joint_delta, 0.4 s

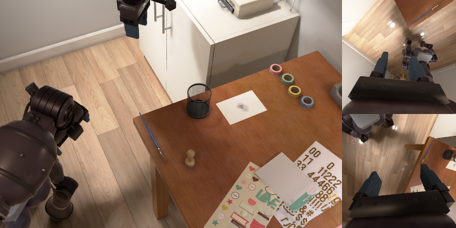R joints 81 38 -64 111 -88 82 -78, 482 31 318, -14 25 -96, 27 94 21, 94. L joints 38 83 -21 114 90 -100 38, 505 412 346, 0 0 -100, 0 -100 0, 50. Torso joints 246. Camera 893 -409 1135, -19 57 -80, 94 33 1

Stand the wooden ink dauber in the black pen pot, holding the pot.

R447489543460519416552500 L629410394427457475522500
